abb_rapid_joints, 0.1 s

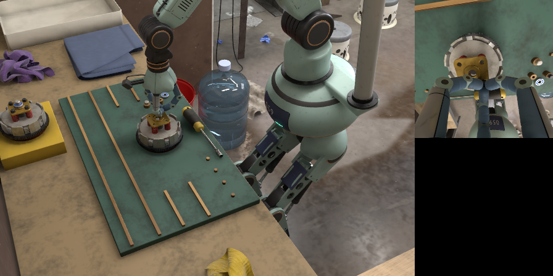R joints 0 19 108 0 43 126, 441 -3 106, 0 0 -100, -60 -80 0, 5, tips 0 -11 132, 9 6 132, -8 5 132. Torso joints 228. Base. Camera 785 989 940, -33 -67 -67, -90 44 0
MoveAbsJ [0.5,18.6,108.2,0.4,43.5,126.0], vmax, fine, tool0;
g_MoveTo 4.7;
Set_thumb [0.0,-10.7,131.7];
Set_index [9.5,5.8,131.6];
Set_middle [-8.1,4.6,131.9];
Set_torso [227.6];
Set_base [0.0,0.0,0.0];

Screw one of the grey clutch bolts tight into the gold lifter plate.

MoveAbsJ [0.5,18.9,108.3,0.4,43.1,136.4], vmax, fine, tool0;
g_MoveTo 0.0;
Set_thumb [0.0,-6.9,128.7];
Set_index [3.3,1.7,127.3];
Set_middle [-1.6,0.5,127.4];
Set_base [-0.1,0.0,0.0];
